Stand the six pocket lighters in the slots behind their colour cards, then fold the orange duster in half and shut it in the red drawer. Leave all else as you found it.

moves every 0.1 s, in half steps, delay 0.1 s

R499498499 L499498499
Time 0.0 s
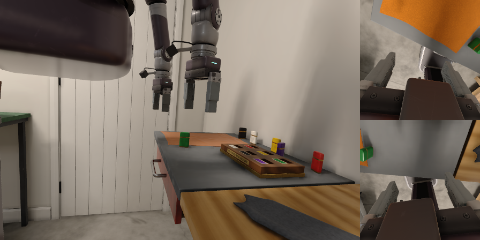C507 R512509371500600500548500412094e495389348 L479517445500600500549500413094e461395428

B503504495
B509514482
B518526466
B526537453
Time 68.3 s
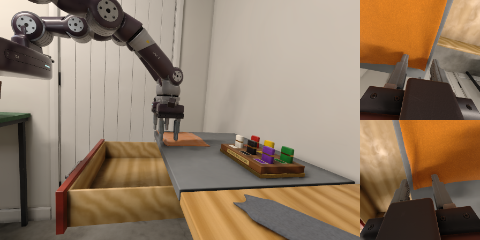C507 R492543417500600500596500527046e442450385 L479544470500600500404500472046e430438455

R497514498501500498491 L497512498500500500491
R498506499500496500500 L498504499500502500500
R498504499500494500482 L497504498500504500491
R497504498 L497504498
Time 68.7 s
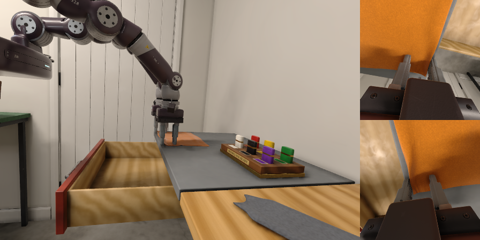C507 R492546417501600500596500528037e442453385 L479547470500600500404500472037e431441455

R495504497499500502490 L495504497499500502490
R495504497501502503500 L495504497499498502500
R493504496501504503491 L494504499499496502490
R495504497499504502500
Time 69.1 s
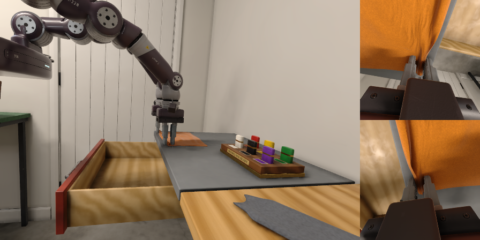C507 R492546417501600500596499528018e442453385 L479547470500600500404501473019e431441455

R497504496500504500495 L496504500499498502495
R497504496500504500495 L496504500499496502495
hold
hold
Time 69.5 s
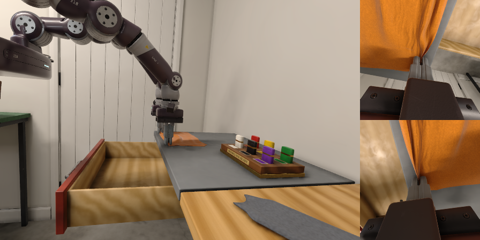C507 R491546417500600500597500525004e442453385 L479547470500600500404500471003e431441455

R499482497 L498482499
R499456497 L497456501500500500490
R497428498502500497500 L496426500
R492408498501502494500 L491408495500502500500
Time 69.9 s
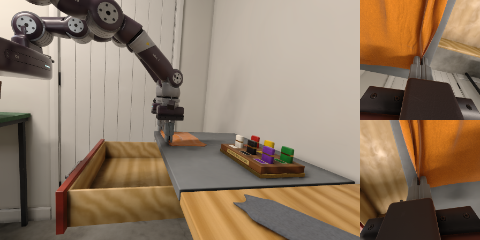C507 R492542417500600500597500525004e442448385 L479543470500600500405500470003e430437455

R490398497502502492500 L490398494
R490398497502500492500 L490400494501504503500
R490402490502500492500 L490404490501506503500
R491408479500502491500 L489408478
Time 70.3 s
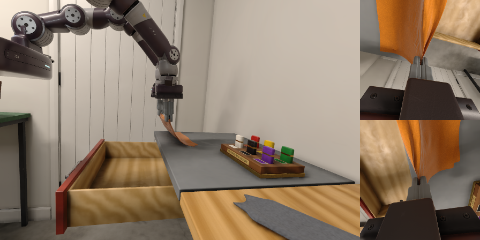C507 R490522417506600502597493524004e438427383 L477522469500600500404500472003e426420454

R488428452501502494500 L487426454499502502500
R484450427 L484448427499502502500
R485470409500500500500e492440454 L482468410e494478474
R486490407 L486488407e494480453
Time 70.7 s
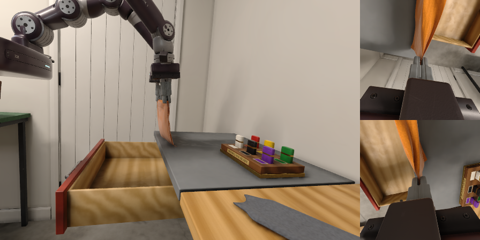C507 R488506408511599503597488523004e432410376 L475507460500600500403500474003e421407448

R488524424498500503500 L488522424e504498461
R490556448496500507500 L489552446e519524474
R493582475497500510500 L492578473e527546488
R497590494497500510500 L497590494
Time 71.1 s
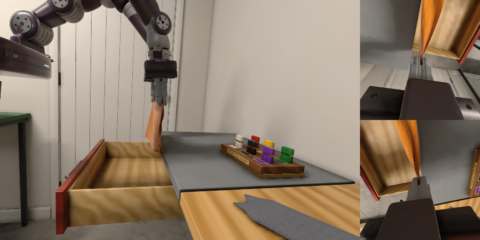C507 R485511391509600502597491524004e434407369 L472511444499600500403499474003e422406439

R492592498497500510500 L494594499
R483588497498500508500 L484590496500500500500
R467580493497500505500 L468580491499500502500
R452570487499500502500 L453570490499500506500
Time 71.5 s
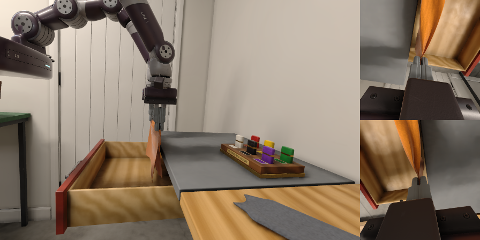C507 R484531390501600500597499524004e441421371 L471531442498600500403498474003e428419438

R443560486 L445562487498500508500
R442556485 L441560487498500508500
R442556485 L441558487498500508500
R442558485 L442558485497500510500
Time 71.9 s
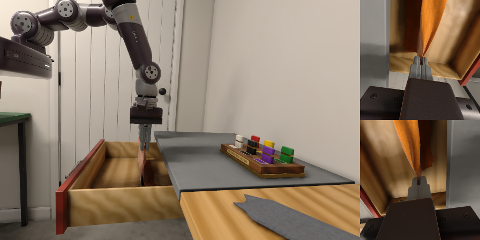C507 R473546387500600500597500524004e441428373 L460546440493600499404493474003e430428438

R442558485 L440558484497500510500
R442556485 L441556487498500508500
R442556485 L441556487498500508500
R442556485 L442556485497500510500
